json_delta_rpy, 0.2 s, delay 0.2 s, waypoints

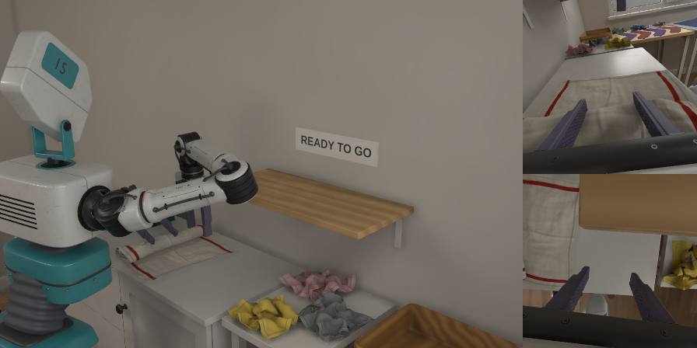R 344 -256 228, 9 -2 -100, -31 -95 -1, 75. L 482 19 89, -22 -92 -33, -97 23 -1, 85. Base. Camera -827 -1206 839, 81 51 -29, 53 -85 -1

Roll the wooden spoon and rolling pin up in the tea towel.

{"right": {"position": {"x": 0.1, "y": -0.7, "z": -0.4}, "rotation": {"roll": -0.3, "pitch": -0.4, "yaw": 0.0}}, "left": {"position": {"x": -2.3, "y": -3.8, "z": -4.0}, "rotation": {"roll": 1.0, "pitch": 0.4, "yaw": 0.1}}, "base": {"forward": 0.0, "left": 0.1, "turn_left": 0.0}}
